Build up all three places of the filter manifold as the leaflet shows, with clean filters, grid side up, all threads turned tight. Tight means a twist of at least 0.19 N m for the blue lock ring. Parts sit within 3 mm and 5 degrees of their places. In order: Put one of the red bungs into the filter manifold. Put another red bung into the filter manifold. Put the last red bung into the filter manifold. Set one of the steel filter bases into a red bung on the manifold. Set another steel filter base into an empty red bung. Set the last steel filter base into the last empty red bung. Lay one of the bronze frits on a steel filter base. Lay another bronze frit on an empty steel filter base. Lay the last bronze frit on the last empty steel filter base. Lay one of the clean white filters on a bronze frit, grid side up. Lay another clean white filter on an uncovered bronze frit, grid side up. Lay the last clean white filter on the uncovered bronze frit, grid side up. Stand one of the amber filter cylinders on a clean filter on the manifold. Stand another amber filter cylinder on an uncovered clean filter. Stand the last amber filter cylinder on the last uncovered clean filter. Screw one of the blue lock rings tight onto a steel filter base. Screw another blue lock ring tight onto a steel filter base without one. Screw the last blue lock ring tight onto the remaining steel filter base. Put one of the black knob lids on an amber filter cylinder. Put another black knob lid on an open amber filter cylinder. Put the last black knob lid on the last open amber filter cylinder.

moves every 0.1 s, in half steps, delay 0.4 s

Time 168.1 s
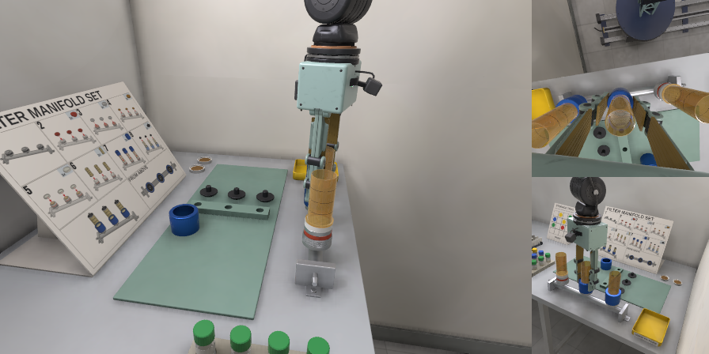C525 R528570391500600500456500410067e565378361

R500504500500462500500
R500502500500440500500
R500500500500424500500
R500498500500420500500
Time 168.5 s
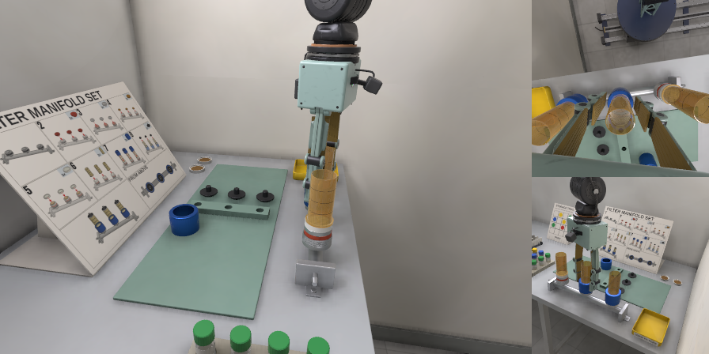C525 R528570391500600500462500407070e565378361

R500500500500420500500
R500500500500420500500
R500500500500420500500
R500500500500420500500
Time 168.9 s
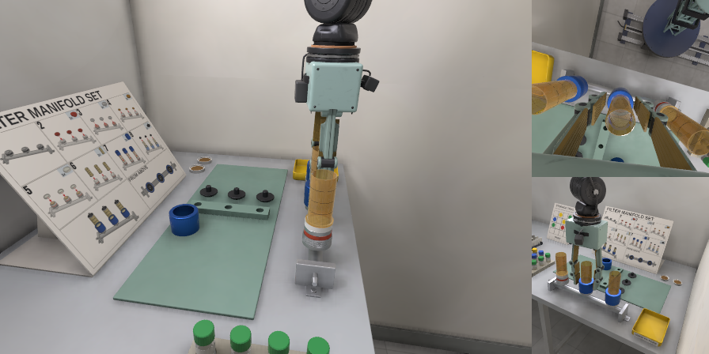C525 R528571391500600500505500400070e565378361

R500500500500420500500
R500500500500420500500
R500500500500420500500
R500500500500420500500
